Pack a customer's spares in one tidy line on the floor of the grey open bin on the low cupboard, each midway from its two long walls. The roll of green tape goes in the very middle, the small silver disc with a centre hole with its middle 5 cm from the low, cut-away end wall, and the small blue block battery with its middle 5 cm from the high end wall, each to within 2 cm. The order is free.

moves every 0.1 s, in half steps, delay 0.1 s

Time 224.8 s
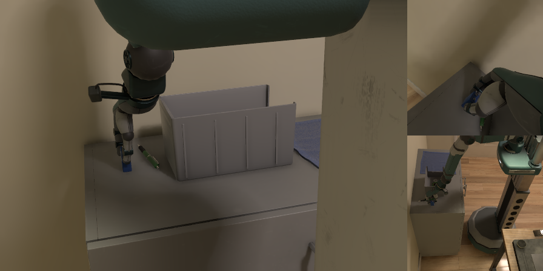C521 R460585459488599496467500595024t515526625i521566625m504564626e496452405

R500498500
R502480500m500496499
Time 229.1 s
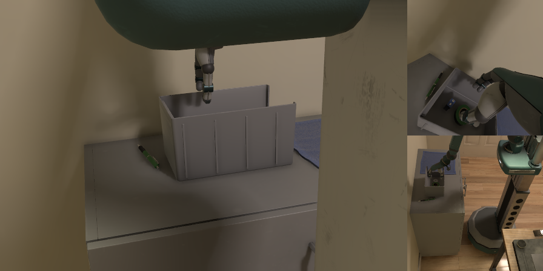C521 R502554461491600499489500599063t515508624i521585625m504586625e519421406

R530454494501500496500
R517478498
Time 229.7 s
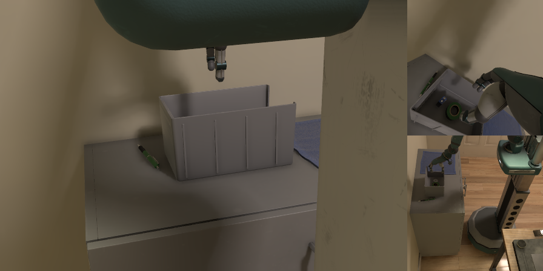C521 R507546460494600500490499599063t515508624i521585625m504586625e523412401

hold
hold
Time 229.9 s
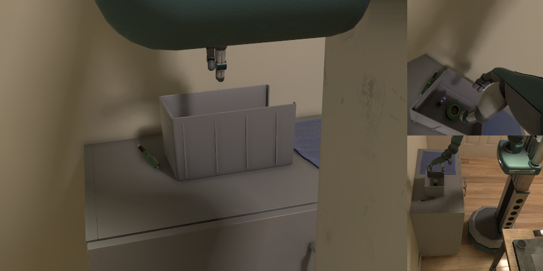C521 R507546460494600500490499599063t515508624i521585625m504586625e523412401

hold
hold
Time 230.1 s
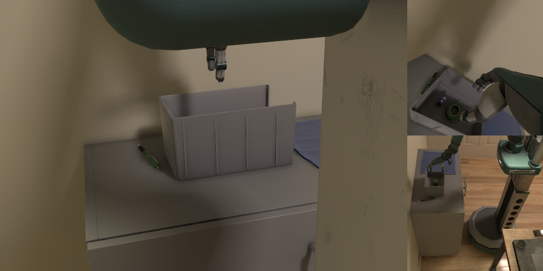C521 R507546460494600500490499599063t515508624i521585625m504586625e523412401

hold
hold
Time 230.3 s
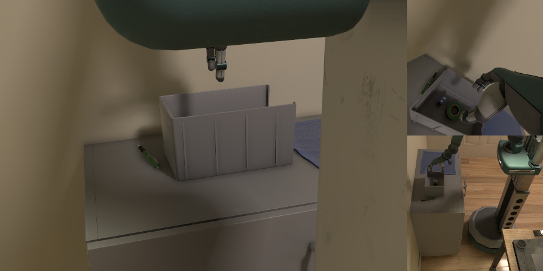C521 R507546460494600500490499599063t515508624i521585625m504586625e523412401

done
